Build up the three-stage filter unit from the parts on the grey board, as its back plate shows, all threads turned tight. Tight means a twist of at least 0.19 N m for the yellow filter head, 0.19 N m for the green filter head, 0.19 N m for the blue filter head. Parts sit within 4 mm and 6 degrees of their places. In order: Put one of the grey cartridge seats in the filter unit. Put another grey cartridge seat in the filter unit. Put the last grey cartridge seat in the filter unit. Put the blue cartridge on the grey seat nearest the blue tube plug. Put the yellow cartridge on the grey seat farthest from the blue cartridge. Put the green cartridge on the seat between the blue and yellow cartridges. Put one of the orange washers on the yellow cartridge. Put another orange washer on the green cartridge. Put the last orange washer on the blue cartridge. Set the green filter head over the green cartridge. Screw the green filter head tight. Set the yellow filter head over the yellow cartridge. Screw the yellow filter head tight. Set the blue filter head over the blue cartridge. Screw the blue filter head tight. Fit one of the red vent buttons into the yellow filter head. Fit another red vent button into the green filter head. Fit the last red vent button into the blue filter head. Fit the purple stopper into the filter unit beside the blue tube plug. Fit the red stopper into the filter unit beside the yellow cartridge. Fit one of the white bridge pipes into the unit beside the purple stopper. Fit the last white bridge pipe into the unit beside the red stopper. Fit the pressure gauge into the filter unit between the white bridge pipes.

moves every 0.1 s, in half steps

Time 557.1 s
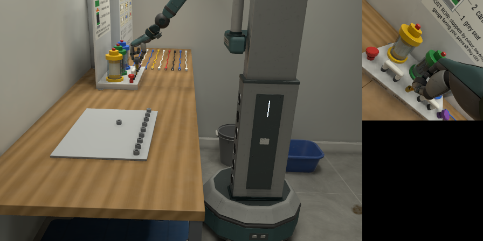C521 R445600722494600501400494501003t516535624i517561625m507545563e539485724

R482502502
R496500501
hold
hold
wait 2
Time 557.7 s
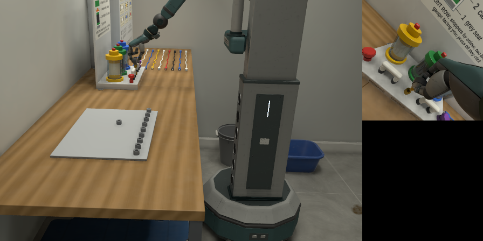C521 R444601723494600501400494501003t516535624i517561625m507545563e538487724

R500510500498502501500
R501520502
R501522502498502501500
R500518500
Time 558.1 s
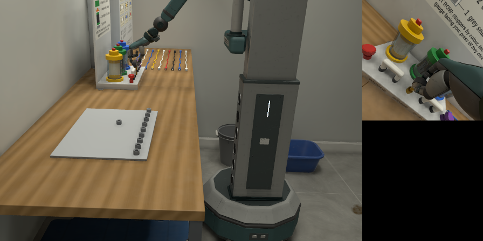C521 R444604723493600500400493502003t516535624i517561625m507545563e537489724

R502510499
hold
R500500500
hold
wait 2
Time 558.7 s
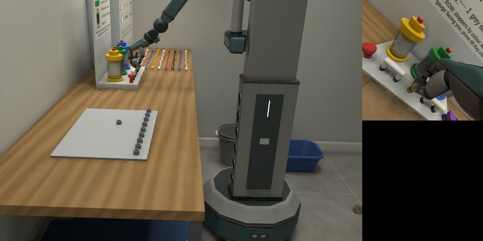C521 R444606723493600500400493502003t516535624i517561625m507545563e536490724

R500506500
R500512500
R500516500
R503522501
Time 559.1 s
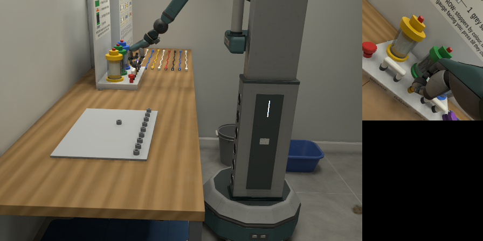C521 R444606723492600500400492502003t516534624i517560624m507545563e536491724

R503528501
R501532502t504533484i505470485
R500530500
hold
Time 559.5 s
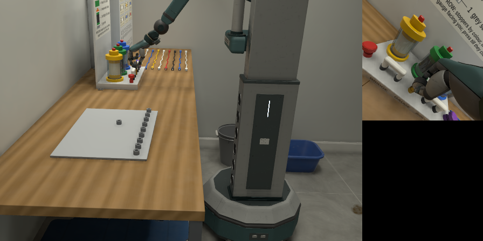C521 R444607722492600500400492502003t515534624i516560624m507545563e535492724

R501530502
hold
R501528502
R501514502
R501502502t503526489i504477490
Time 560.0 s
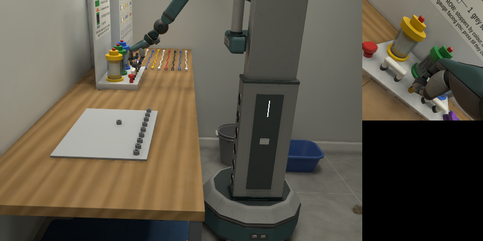C521 R444607722493600500400493502003t515534624i516560624m507545563e535491724

R501500502t501509497i502492497
Rt500499500i499501500
Rt499497500i498502500
R500502500t499496500i499503500
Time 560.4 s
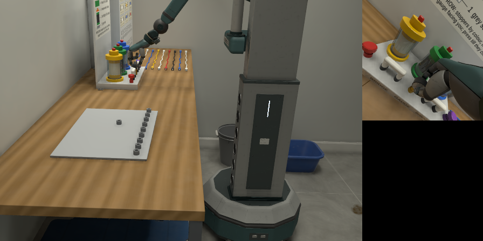C521 R444607722493600500400493502007t516532624i517563625m507545563e536491724

Ri499502500
hold
Rt499497500m500499504
Rt500497500i500501500m500499507
Ri500502501m500499507
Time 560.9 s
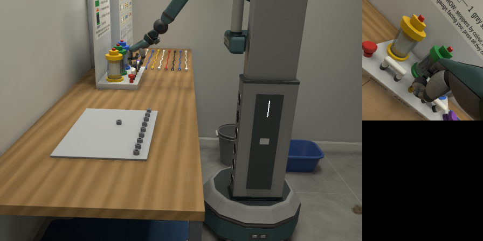C521 R444607723493600500400493502011t515528624i516565625m507544567e536491724

R500496500t500498501m500500503
R500478500m500500502
R503460501501500497500m500500502
R513452501499500496500
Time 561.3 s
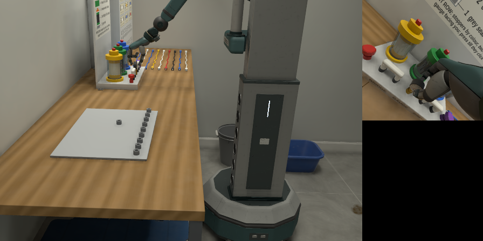C521 R444602723494600500400494502014t515526625i516567626m507543571e537488724

R528452502499502496500t500495500i499505500m499500502
R556458518499504496500t500488500i499512500m499500502
R580462535499508496500m500500502
R590458557499512496500
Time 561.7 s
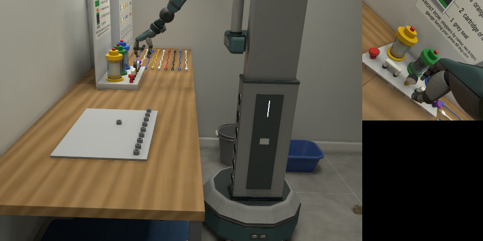C521 R455593726496600500400496505028t515517625i515577626m506543573e546477726

R589452573501514494500
R580448578501516494500
R575450577499518496500
R564458568501516497500
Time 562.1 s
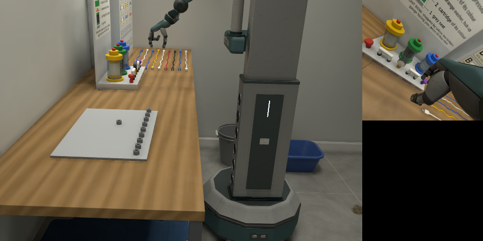C521 R473582742499600500402499517032t515514625i515579626m506543574e561464731

R551466557501512497500
R535476541501510497500
R522484529
R511492516500504500500
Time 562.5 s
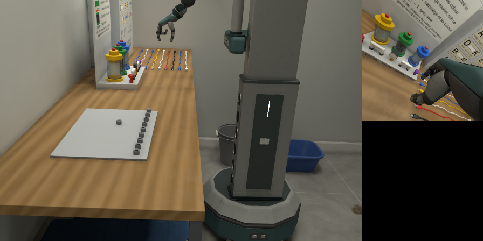C521 R482576751500600500403500524032t515514625i515579626m506543574e569460732

R505498507500502500500
hold
R501500502
hold
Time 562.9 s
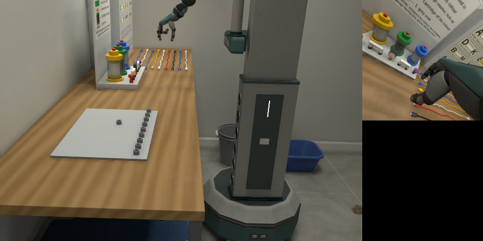C521 R482576752500600500403500525032t515514625i515579626m506543574e570459733

hold
hold
hold
hold
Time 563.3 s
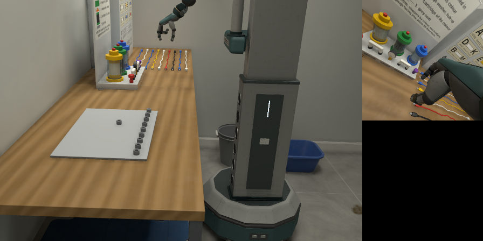C521 R482576752500600500403500525032t515514625i515579626m506543574e570459733

done
